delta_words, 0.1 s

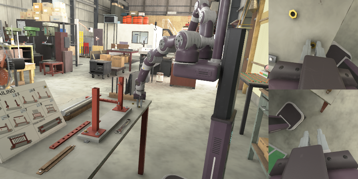R 391 141 1658, -31 94 -15, -43 0 90, 24. L 70 511 1523, 4 96 27, 99 -1 -11, 16. Base. Camera 527, 1 24 97, 100 -5 0

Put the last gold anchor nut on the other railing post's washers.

R left 23 down 15 near 4 cw 4 tipright 1 open 16 L left 5 up 28 near 15 ccw 1 close 16 B500500500
